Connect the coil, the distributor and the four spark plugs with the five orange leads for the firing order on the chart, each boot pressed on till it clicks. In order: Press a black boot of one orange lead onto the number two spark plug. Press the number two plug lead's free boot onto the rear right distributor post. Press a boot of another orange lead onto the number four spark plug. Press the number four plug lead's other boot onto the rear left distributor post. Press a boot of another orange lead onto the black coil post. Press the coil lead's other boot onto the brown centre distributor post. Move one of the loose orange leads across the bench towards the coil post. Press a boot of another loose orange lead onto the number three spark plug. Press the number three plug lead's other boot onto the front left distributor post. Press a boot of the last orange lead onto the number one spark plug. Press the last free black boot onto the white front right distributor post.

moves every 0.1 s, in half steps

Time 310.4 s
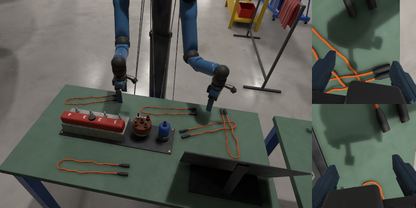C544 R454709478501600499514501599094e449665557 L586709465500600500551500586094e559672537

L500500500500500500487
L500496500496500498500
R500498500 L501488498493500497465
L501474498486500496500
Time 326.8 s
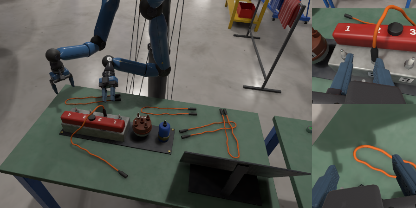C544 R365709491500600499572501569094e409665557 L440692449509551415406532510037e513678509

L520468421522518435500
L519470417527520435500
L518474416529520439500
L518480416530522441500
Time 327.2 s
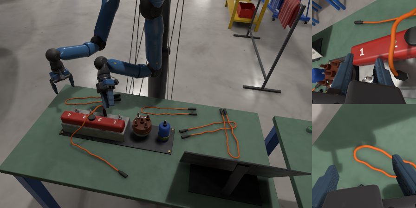C544 R365709491500600499572501569094e409665557 L445686431524560424434568533037e498680508

L518484414534526443500
L518490414537528446500
L518494414539528447500
L519498412542532451500
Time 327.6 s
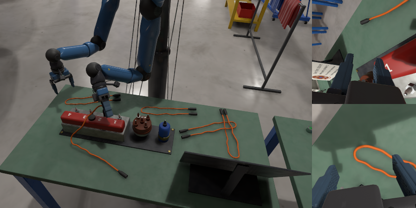C544 R365709491500600499572501569094e409665557 L449683412536568436475573563037e483678497

L517504411546534455500
L517510411547534458500
L517514411548536460500
L517520411549540465500
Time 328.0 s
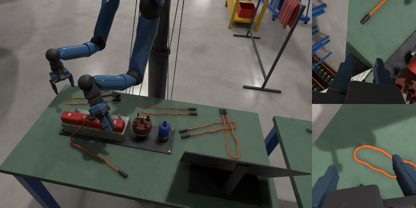C544 R365709491500600499572501569094e409665557 L454686392545575452516547587037e473673479

L517526411548540471500
L518534420545536476500
L518542429539530482500
L521554444527524488500
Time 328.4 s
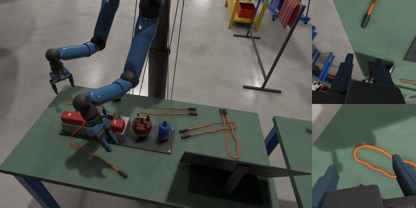C544 R365709491500600499572501569094e409665557 L458693375548581467545510589037e468664462

L523562458518516493500
L524568471511508496500
L524572480503504499500
L522564486
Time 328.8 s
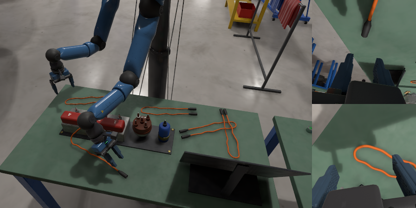C544 R365709491500600499572501569094e409665557 L463708367549582471552499585037e470660456

L518552488
L510536491
L506522496
L503510499
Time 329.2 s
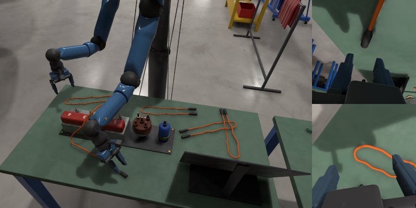C544 R365709491500600499572501569094e409665557 L466717365549582470552500585037e471660455

hold
hold
hold
L502510501
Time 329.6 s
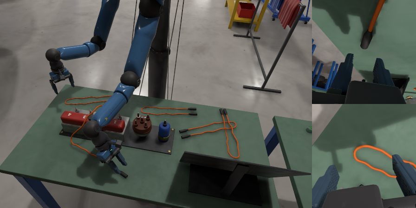C544 R365709491500600499572501569094e409665557 L466717365549582470552500585037e471660455

L503522499500502500497
L506534496500506500500
L506542496500506500500
L505540498500504500500
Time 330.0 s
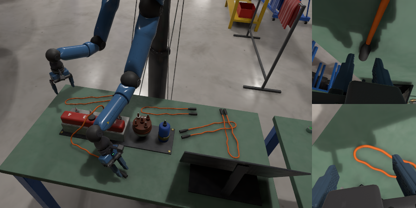C544 R365709491500600499572501569094e409665557 L467725365548582469555499583034e471659454

L501530498
L500520500
L500510500
L500504500
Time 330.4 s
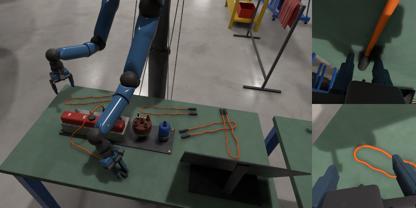C544 R365709491500600499572501569094e409665557 L468729364548582468555500583034e471658453

hold
hold
L499502502499500502466
hold
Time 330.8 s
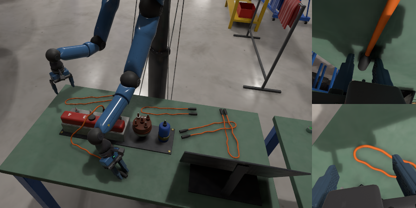C544 R365709491500600499572501569094e409665557 L468729364547582468555501583034e471658453

hold
hold
L501502498501500498500
hold
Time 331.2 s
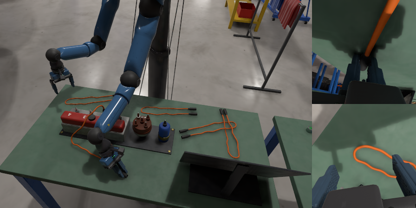C544 R365709491500600498572501569094e409665557 L468729365548582468556500583017e471659453

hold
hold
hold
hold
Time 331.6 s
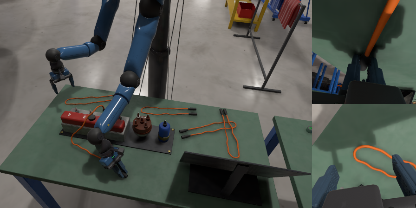C544 R365709491500600499572501569094e409665557 L467729365548582468556500583017e471658453

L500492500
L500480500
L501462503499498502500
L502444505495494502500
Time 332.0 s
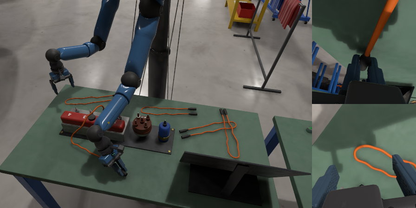C544 R365709491500600499572501569094e409665557 L467723365547582468555502584017e471660455

L505432513486484507500
L507424523478474510500
L510426533467464516500
L511430540458454521500
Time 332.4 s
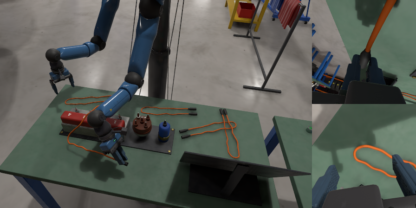C544 R365709491500600499572501569094e409665557 L469707370547580461534525591016e475667464

L510434546454446525500
L511436549451442531500
L513440550450442535500
L513442550449444536500
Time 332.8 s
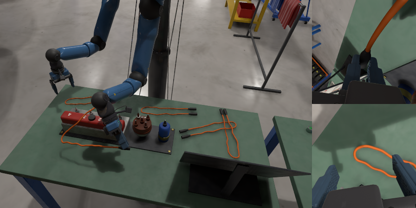C544 R365709491500600499572501569094e409665557 L471693381546574452486560579016e479673476

L511444549450444539500
L512444551449444541500
L513446550451444542500
L511448549452446544500
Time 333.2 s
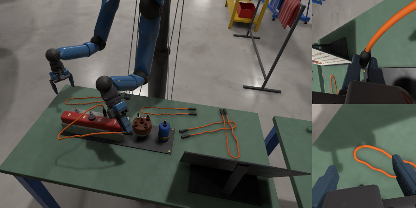C544 R365709491500600499572501569094e409665557 L474681392546569444439570536016e482677486

L511450549450446548500
L512452551452448549500
L512454551453450551500
L511456549453450551500
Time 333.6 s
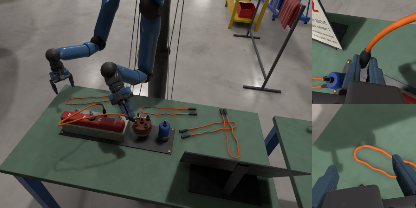C544 R365709491500600499572501569094e409665557 L476671404544563436412544484016e486679495

L509462548456452550500
L510470546461456548500
L510490542467462540500
L508514536474468530500
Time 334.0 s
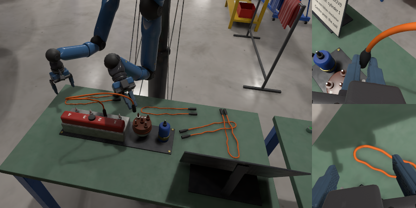C544 R365709491500600499572501569094e409665557 L478666414544559433415505448016e491680502

L506538531484474517500
L506558527493482506500
L502568521498488499500
L502568516501492498500
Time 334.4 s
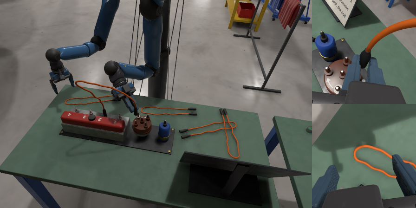C544 R365709491500600499572501569094e409665557 L479679419551557436422499437016e497680510

L500556509
L500540504503500499500
L501524503
L500514500500500500500
